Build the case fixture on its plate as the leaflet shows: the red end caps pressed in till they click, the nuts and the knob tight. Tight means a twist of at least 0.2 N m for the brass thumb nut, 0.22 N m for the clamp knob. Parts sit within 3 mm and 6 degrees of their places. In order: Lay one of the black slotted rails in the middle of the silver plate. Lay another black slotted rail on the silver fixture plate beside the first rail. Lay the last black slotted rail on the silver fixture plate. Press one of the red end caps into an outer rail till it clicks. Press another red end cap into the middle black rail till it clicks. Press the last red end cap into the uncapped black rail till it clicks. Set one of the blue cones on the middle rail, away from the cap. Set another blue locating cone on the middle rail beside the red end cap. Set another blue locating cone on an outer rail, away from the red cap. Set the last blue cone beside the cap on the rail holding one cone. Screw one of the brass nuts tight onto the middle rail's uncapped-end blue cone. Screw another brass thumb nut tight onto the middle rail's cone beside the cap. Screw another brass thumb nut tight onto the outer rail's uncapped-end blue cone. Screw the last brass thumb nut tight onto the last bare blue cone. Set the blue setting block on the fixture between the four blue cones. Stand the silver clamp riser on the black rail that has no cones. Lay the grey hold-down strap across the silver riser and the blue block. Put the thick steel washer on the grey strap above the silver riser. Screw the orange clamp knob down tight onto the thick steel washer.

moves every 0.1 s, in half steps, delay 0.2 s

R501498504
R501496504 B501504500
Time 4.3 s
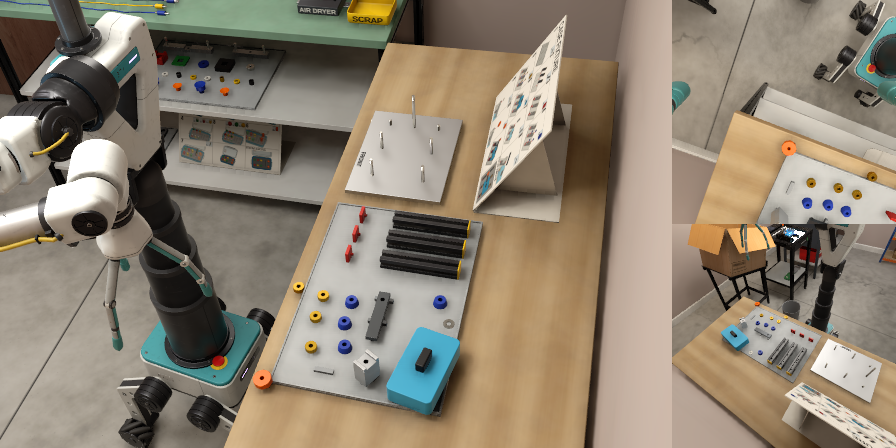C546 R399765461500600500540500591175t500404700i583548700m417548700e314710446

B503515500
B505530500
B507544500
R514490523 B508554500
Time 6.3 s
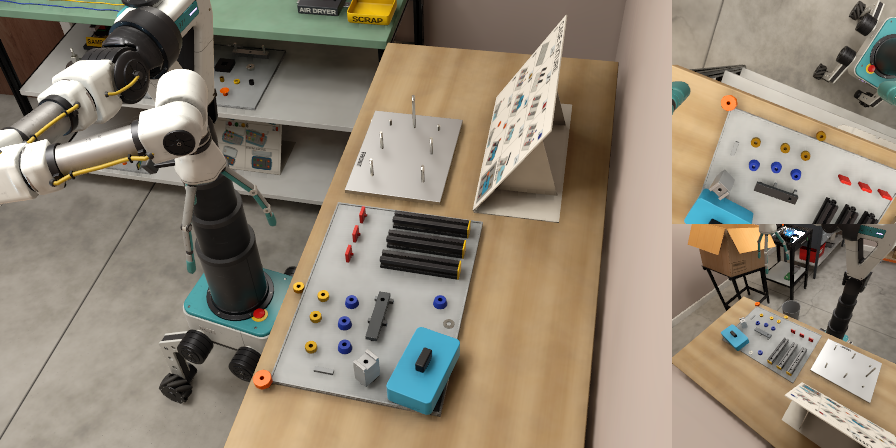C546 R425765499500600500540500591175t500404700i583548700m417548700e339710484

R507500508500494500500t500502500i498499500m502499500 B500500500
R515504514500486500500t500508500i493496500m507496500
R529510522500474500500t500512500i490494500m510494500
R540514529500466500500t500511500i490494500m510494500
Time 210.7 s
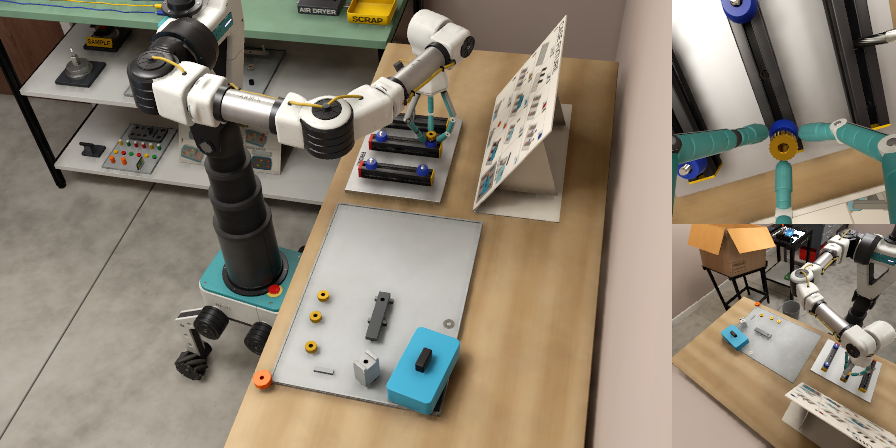C546 R529826624500600500589500546031t500478699i519511699m481511699e474755554

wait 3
R499500503
hold
hold
R499498503500502500500t500505500i496498500m504498500
R499498503500506500500t500510500
R498498501500508500500t500505500m504498500
R498498501500516500500t500499500i496498500m504498500
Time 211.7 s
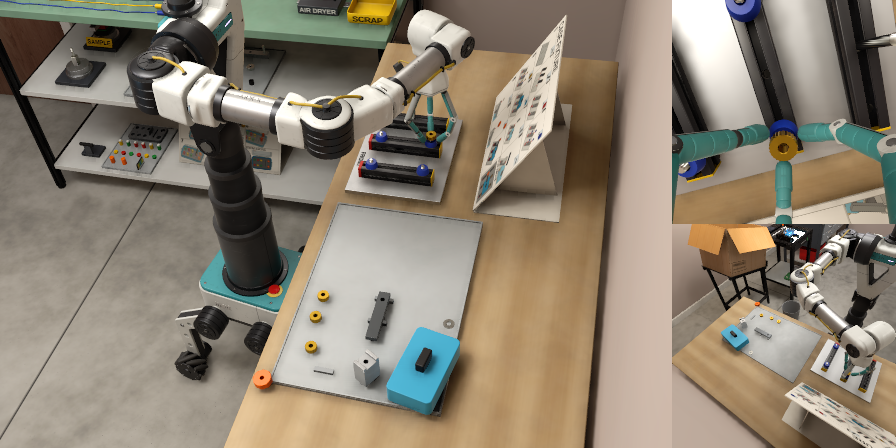C546 R529826624500600500589500546027t500480699i517510699m483510699e474756554

R499498503500550500500i500500501m504497500
R499498503498590501500t500507498i493496498m506496498
R499500503498618501500t500514496i485492494m514491494
R499500503500628500500t500517495i480489492m518489492
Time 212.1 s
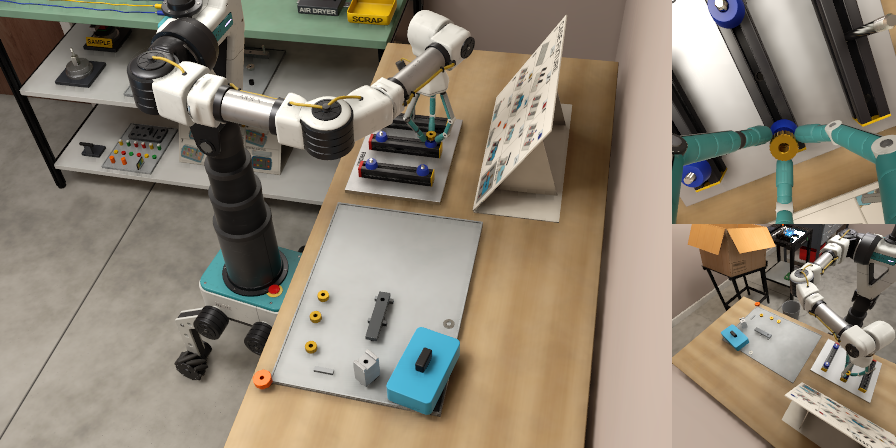C546 R529826624500600501596500529023t500481699i516509700m486509700e474756554

R499498503499630498500t500512497i484492494m514490494
R499498503500630500500t500512496i484493494
R501498504500630500500t500513495i482492493m515489493
R501498504500632500500t500514495i481492493m516489493
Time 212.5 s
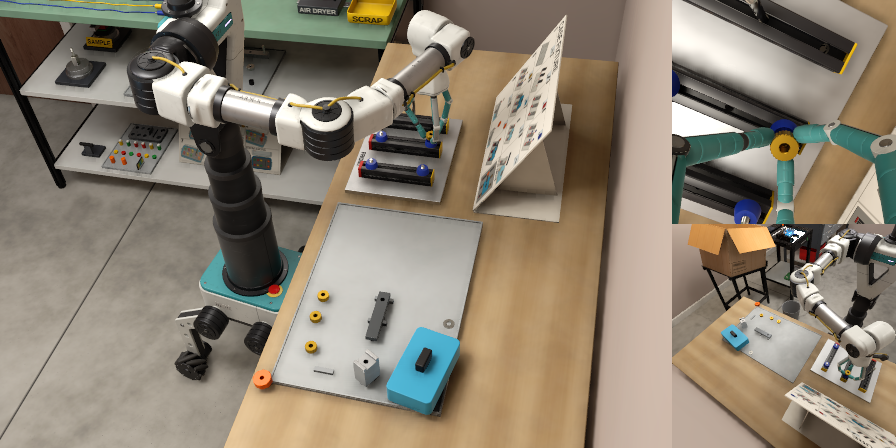C546 R529827624500600500589500454019t500484699i515507699m488509699e474756554

R501498502499632498500t500515495e497516499
R499498503499632498500t500516495i480490492m519488492
R501498502500632500500i480490492
R501498502500632500500
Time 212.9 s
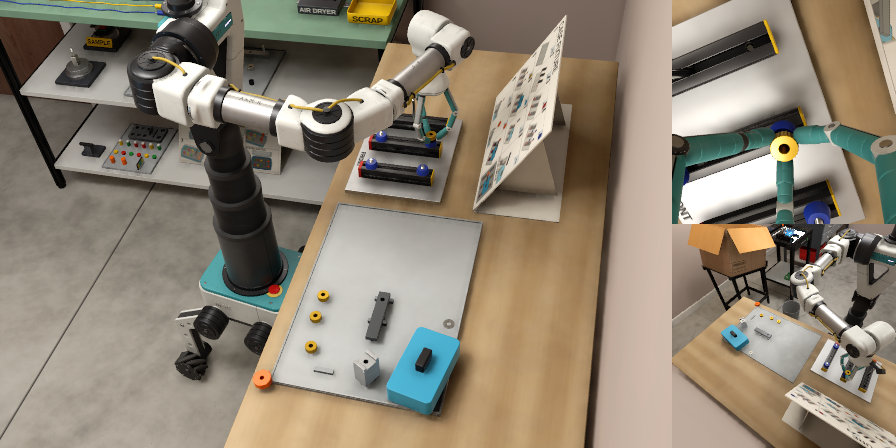C546 R529827624500600500529500404019t500484698i514508699m487509699e474758554

R501498502500630500500
R499498503500630500500
R498498501500630500500
R498498501500632500500
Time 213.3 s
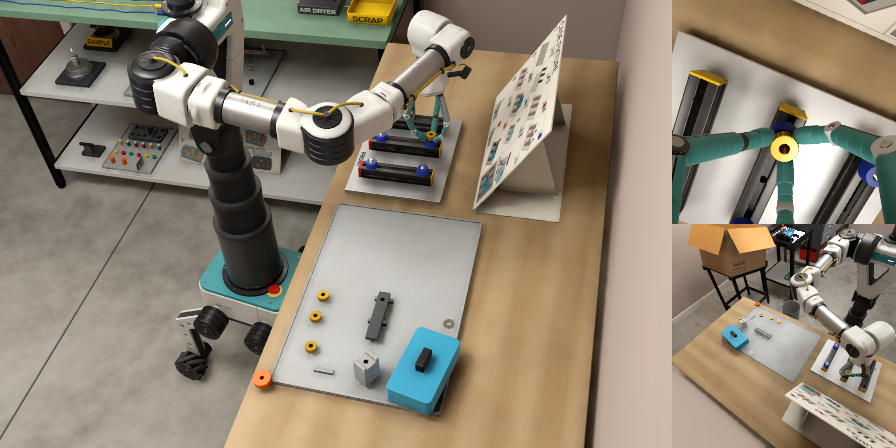C546 R529827624500600500452500412019t500485698i514508699m487509699e474760554

R498498501498632501500
R499498503498632501500
R499498503498632501500i479491492m519487491
R499498503500632500500
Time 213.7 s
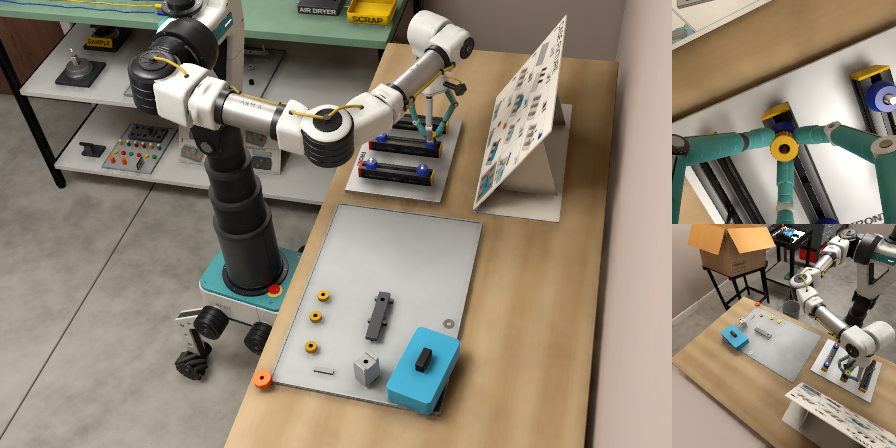C546 R529827624500600500403500474019t500485698i514508699m487509699e473761554

R498498501500630500500
R499498503500630500500
R499498503500630500500
R499498503500632500500e499520504
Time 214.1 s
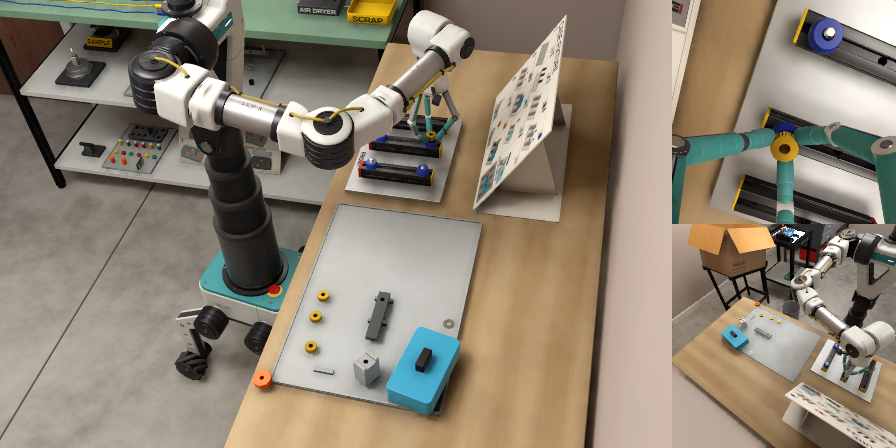C546 R529827624500600500414500551019t500485698i514508699m487509699e473763555

R499498503500632500500
R499498503500632500500
R499498503500632500500
R499498503500624500500
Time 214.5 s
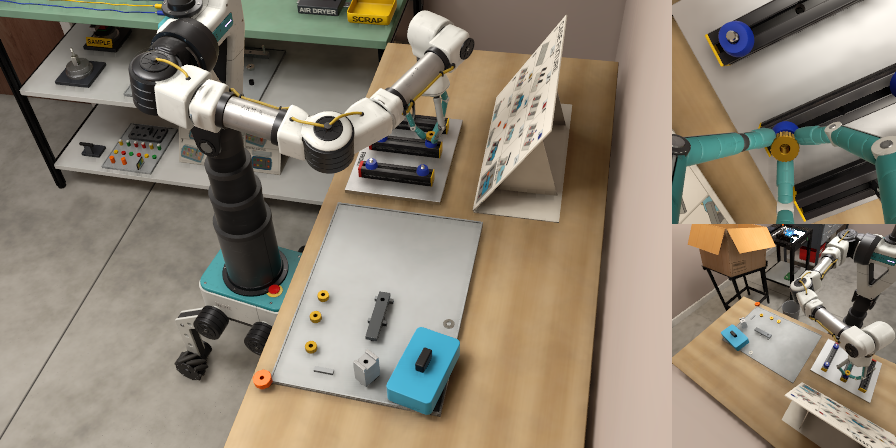C546 R529827624500600500477500597019t500485698i514509699m487509699e473766555

R499498503500586500500
R499498504500544500500
hold
Rm520488492
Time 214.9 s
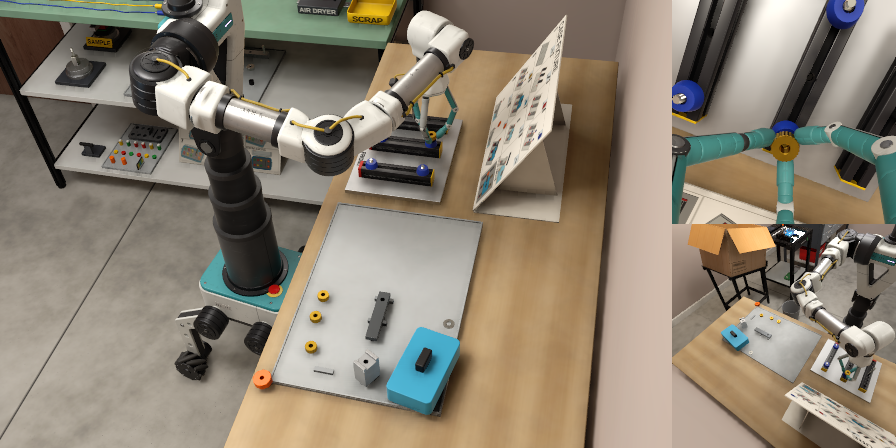C546 R529827624500600500541500591019t500485698i514509699m487509699e473768556

hold
Rt500512496i484493494m515491494
R499498503500498500500t500504499i495498498m505497498
R499498503498486501500t500499500i501500500m499500500
R499498503498446501500t500499500i501501500m499500500
R499498504500402500500t500498500i501501500m499501500
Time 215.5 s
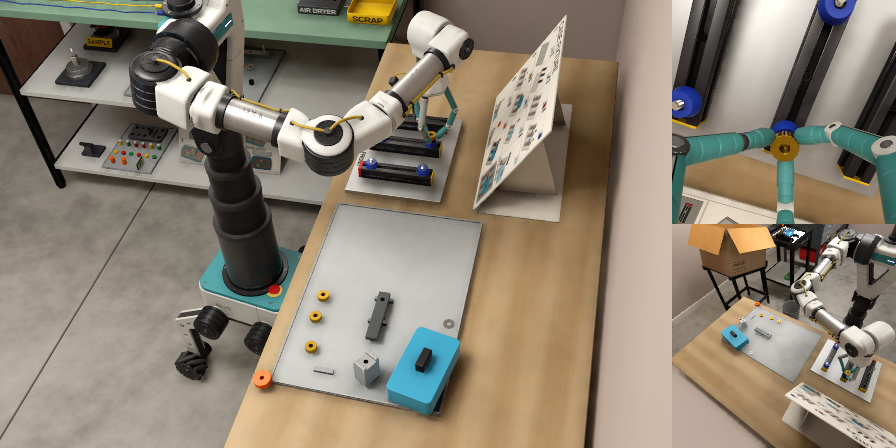C546 R529827624500600500543500590019t500485699i514509699m487509699e473769556

R499498503500372500500t500498500i502501500m499501500
R499498503500362500500t500498500i502501500m498502500
R499498503500360500500i502501500m498501500
R499498503500358500500m498501500
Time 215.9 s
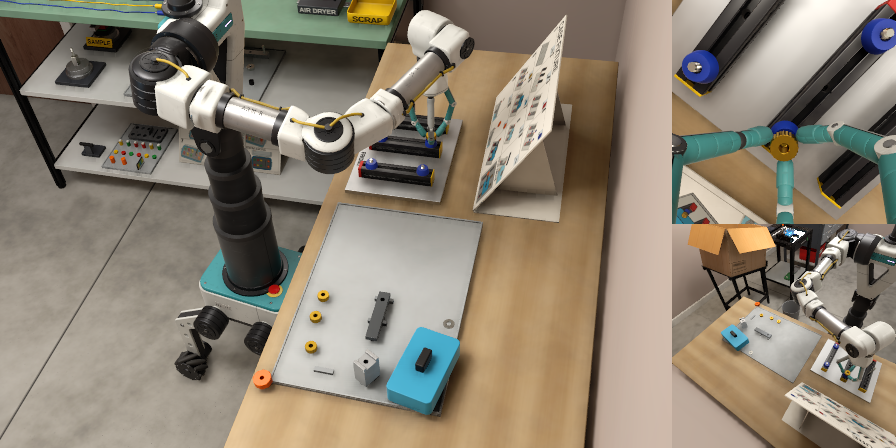C546 R529827624500600500497500600024t500482699i516510699m485510699e473767556

R499498503500358500500t500499500i501500500
R499498503500358500500t500498500i501500500m498500500
R499498503500358500500
R499498503500358500500
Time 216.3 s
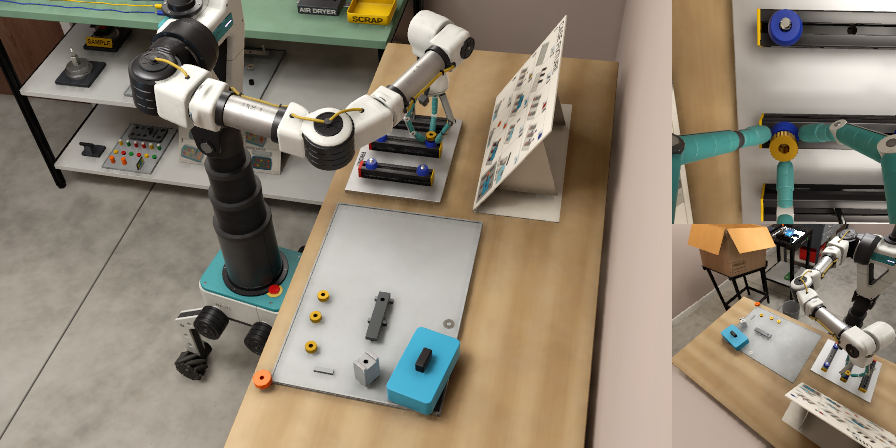C546 R529827624500600500422500563029t500480699i518511699m482511699e474763555

R501496502499358498500
R499498503499358498500
R499498503500358500500
R499498503500358500500t500500501e499498498
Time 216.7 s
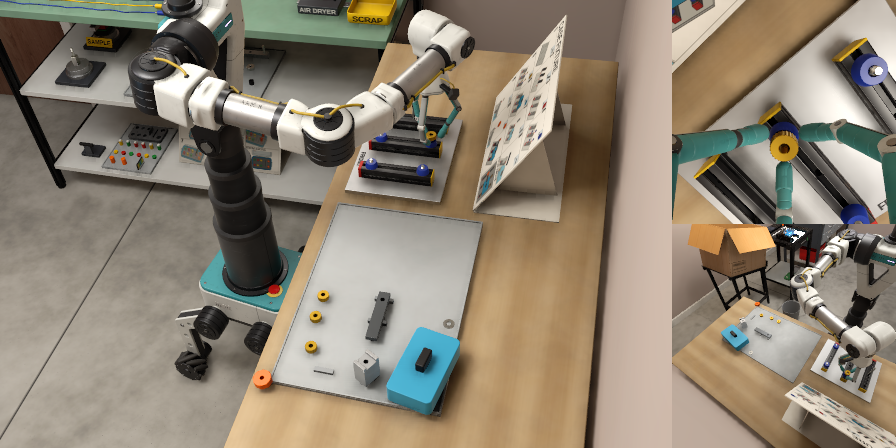C546 R529827624500600500402500481031t500478699i519511699m481511699e474761555

R499498503500358500500
R499498503500358500500
R499498503500358500500
R499498503500358500500
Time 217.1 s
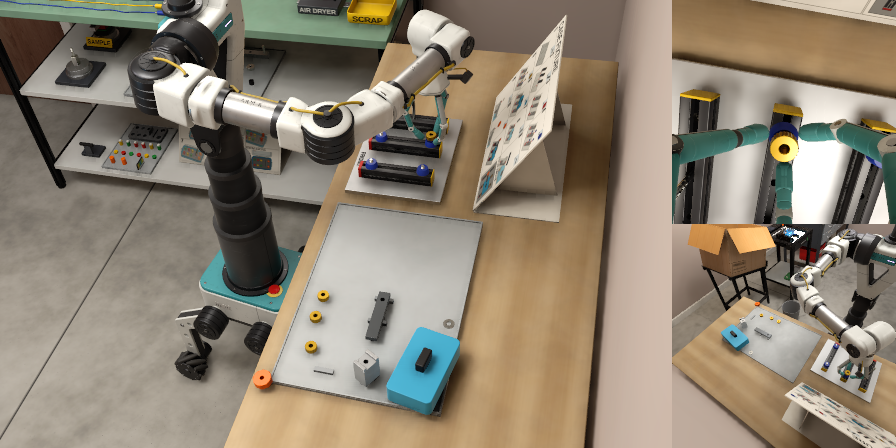C546 R529827624500600500451500413031t500478700i519511699m481511699e474760554

R499498503500358500500
R499498503500358500500
R499498503500358500500
R499498503500358500500
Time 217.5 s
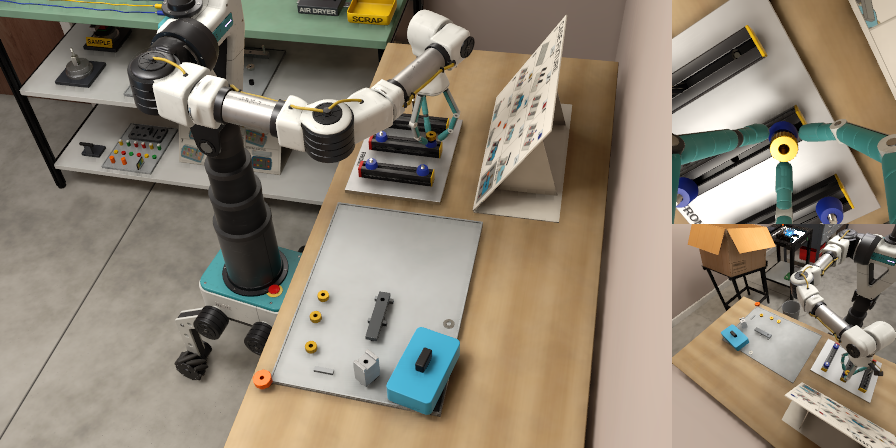C546 R529827624500600500534500406031t500478700i519511699m481511699e474758554

R499496503500358500500
R499496503500358500500
R499498503500358500500
R499500503498366501500
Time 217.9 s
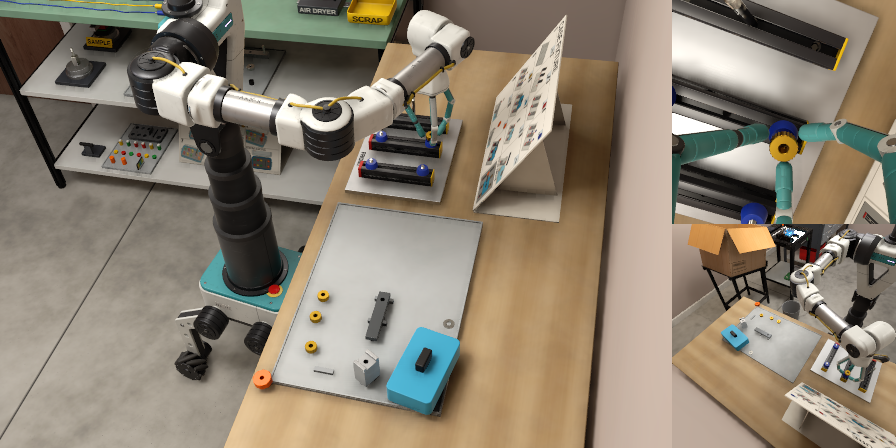C546 R529827624500600500594500465031t500478700i519511699m481511699e474756554

R498500501498406501500
R499498503500452500500
R499498503500484500500
hold
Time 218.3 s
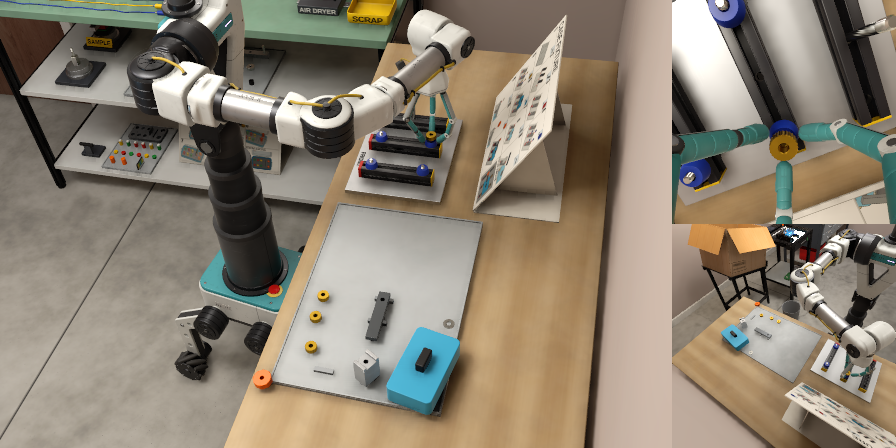C546 R529827624500600500591500542031t500478700i519511699m481511699e474755554

R499498503
Rt500504500i498499500m502499500
R499498503500504500500t500506500i496498500m504498500
R499498503500506500500t500506500
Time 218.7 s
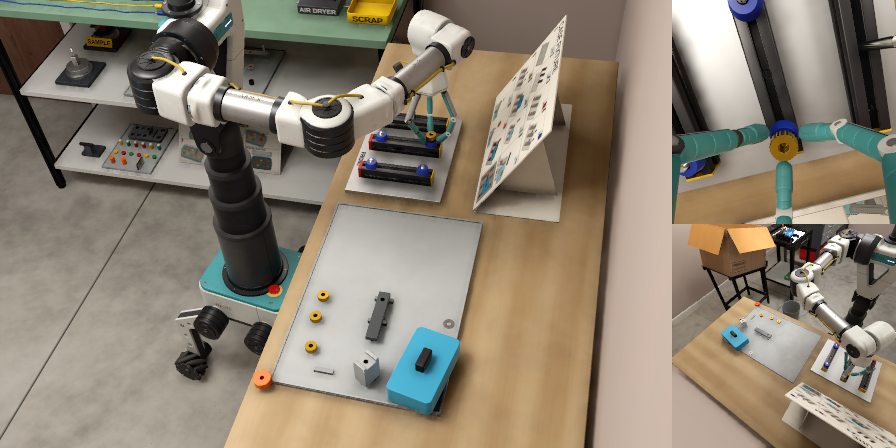C546 R529827624500600500588500548031t500478700i519511699m481511699e474755554

R499498503500508500500t500506500i496497500m504498500
R499498503500516500500t500501499i496497500m504497500
R499498503500550500500i500499500m504497500
R499498503500590500500t500508497i492496497m506496497
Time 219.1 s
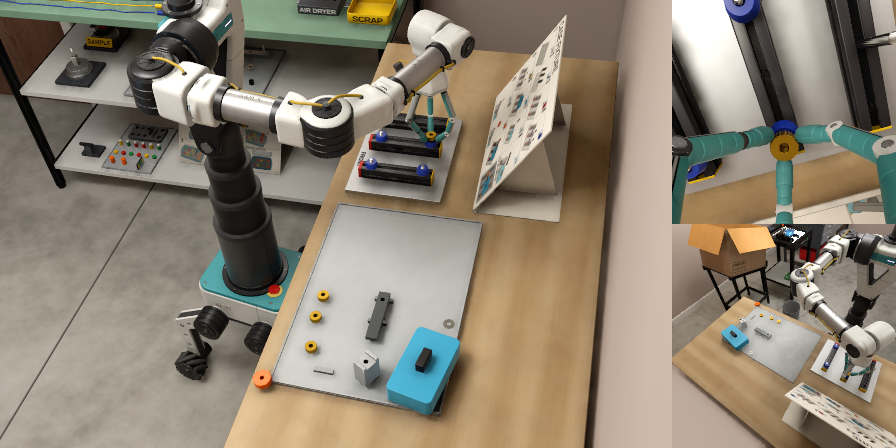C546 R529827624500600500589500545022t500483701i515509700m485509700e474755554

R499498503500618500500t500516495i484493494m513491494
R499498503500628500500t500518494i481491492m516489492e501514504
R501498502500630500500
R501498502500632500500t500516495i481490493m517488493
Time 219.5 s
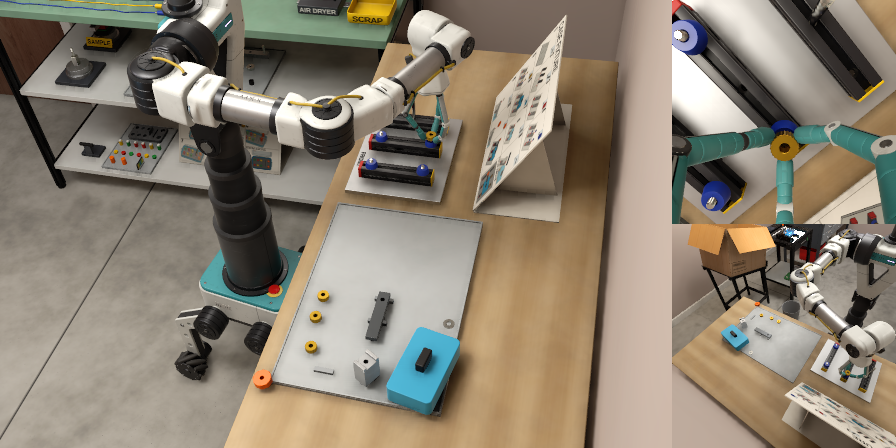C546 R529827624500600500600500493020t500485699i514508699m486509699e474755554

R501498502499632498500i481490493
R501498502497632499500t500518494i479489492m519487492
R501498502498632501500
R499498503500632500500i480489492
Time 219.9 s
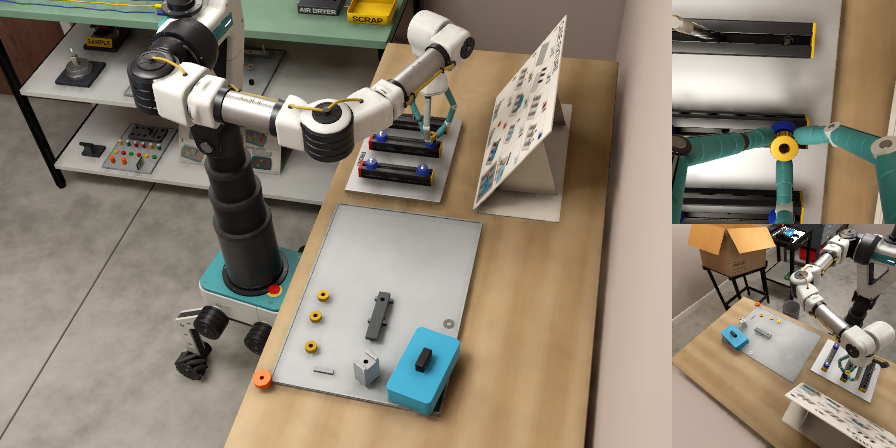C546 R529827624500600500564500424019t500485699i514508699m486508699e474757554

R499498503500632500500m520488492
R498498501500632500500
R499498503500632500500
R499498503500630500500
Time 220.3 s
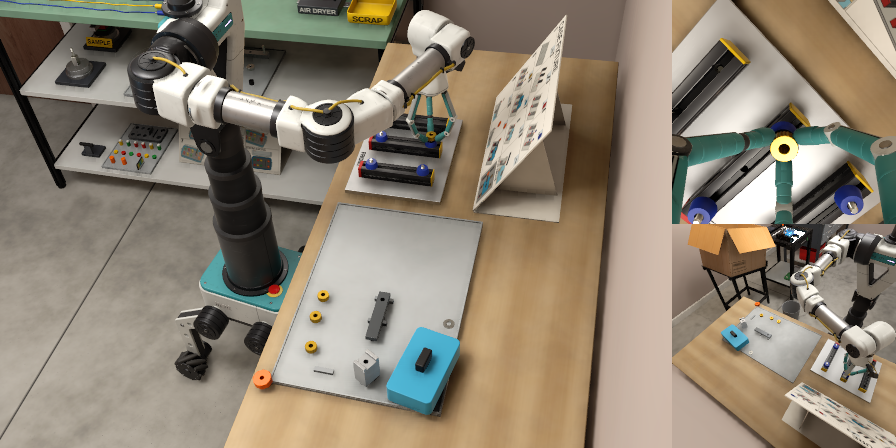C546 R529827624500600500490500401019t500485699i513508699m486508699e474758554

R499498503500630500500
R499498503500632500500e499516503
R499498503498632501500
R499498503498632501500
